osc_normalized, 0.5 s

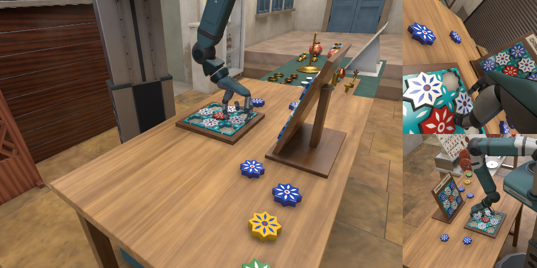R 358 195 36, 15 -12 -98, 69 72 2, 37, tips 15 11 124, 15 82 126, 7 44 71. Base. Camera 954 -259 392, -77 41 -49, 48 87 -4

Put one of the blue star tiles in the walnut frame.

[-0.011, 0.018, 0.126, -0.001, -0.002, 0.013, 0.23, 0.000, 0.000, 0.000, 0.000, 0.000, 0.000, 0.000, -0.001, 0.009, 0.000, 0.000, 0.000]
